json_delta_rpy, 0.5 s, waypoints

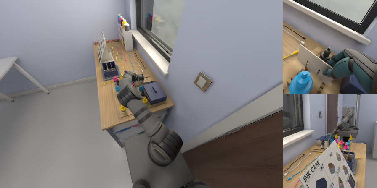R 667 -70 89, 40 -5 -92, 11 -99 10, 0, tips 13 32 105, 20 45 105, 6 41 106. Base. Camera 12 134 710, 59 -21 -78, -33 -94 0

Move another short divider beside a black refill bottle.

{"arm": {"position": {"x": 0.2, "y": -0.9, "z": -14.6}, "rotation": {"roll": -1.9, "pitch": 0.2, "yaw": 2.4}, "thumb": {"thumb_x": 0.9, "thumb_y": 12.0, "thumb_z": -3.9}, "index": {"index_x": -0.9, "index_y": -4.2, "index_z": -1.6}, "middle": {"middle_x": -1.8, "middle_y": -6.4, "middle_z": -2.9}}}
